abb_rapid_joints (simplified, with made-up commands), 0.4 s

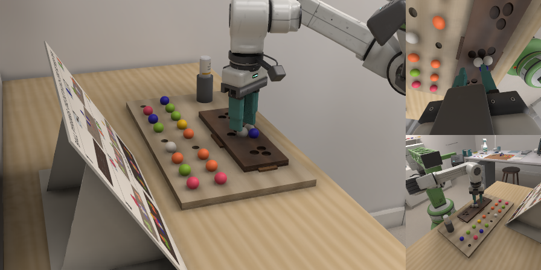R joints 38 110 -76 119 114 -92 130, 763 127 71, 0 0 -100, -73 -68 0, 35. Torso joints 196. Camera 954 1120 532, -10 -89 -44, -99 10 1
MoveAbsJ [38.4,109.8,-76.5,118.6,113.8,-91.7,129.8], v10, fine, tool0;
g_MoveTo 34.8;
Set_torso [195.8];

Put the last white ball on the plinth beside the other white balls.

MoveAbsJ [28.6,107.5,-81.8,96.1,108.3,-95.9,116.6], v300, fine, tool0;
